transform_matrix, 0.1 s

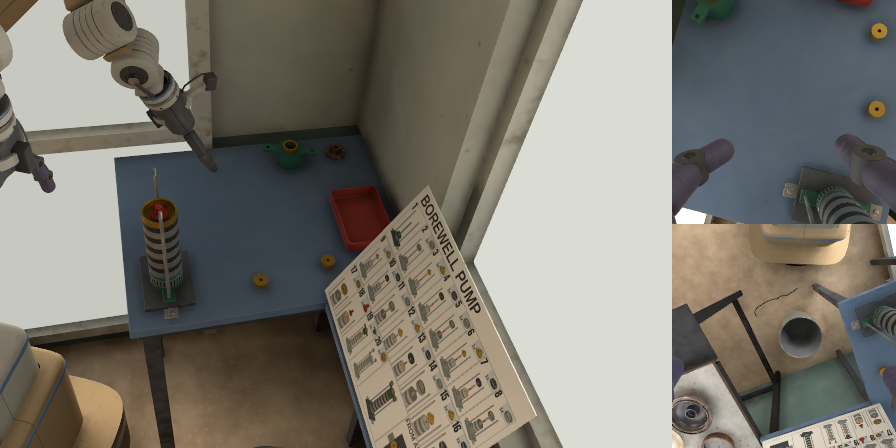R 339 -66 443, 0 0 -100, 0 100 0, 126, tips 0 -74 146, 0 74 147. L 422 332 230, 31 27 -91, 66 -76 0, 66, tips 0 41 146, 0 -41 147. Base. Camera 717 -531 1080, -3 67 -75, 98 18 11
right matrix: -1.000 0.000 -0.001 0.339 0.000 1.000 -0.001 -0.066 0.001 -0.001 -1.000 0.443; gripper: 0.126; thumb: 0.000 -0.074 0.146; index: 0.000 0.074 0.147
left matrix: 0.691 0.655 0.307 0.422 0.599 -0.756 0.266 0.332 0.406 0.000 -0.914 0.230; gripper: 0.066; thumb: 0.000 0.041 0.146; index: 0.000 -0.041 0.147
base: 0.000 0.000 0.000

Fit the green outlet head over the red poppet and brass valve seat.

right matrix: -1.000 0.000 -0.002 0.340 0.000 1.000 -0.002 -0.066 0.002 -0.002 -1.000 0.443
left matrix: 0.645 0.710 0.284 0.438 0.649 -0.705 0.286 0.368 0.404 0.000 -0.915 0.196
